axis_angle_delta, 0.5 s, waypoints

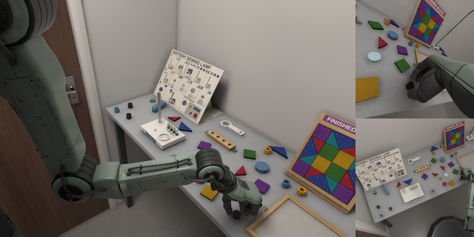R 430 -341 37, 0 0 -100, 74 -67 0, 32, tips 19 31 149, 31 81 150, 8 82 150, -13 49 79. Base. Camera -83 -489 704, 66 52 -54, 63 -78 2

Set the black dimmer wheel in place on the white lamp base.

position: 0.0 0.0 -1.3; gripper: 0.4; thumb: 0.0 0.7 0.0; index: 0.0 -1.0 0.0; middle: 0.0 -1.1 0.0; ring: 0.0 0.0 0.0
base: 0.0 0.0 0.0
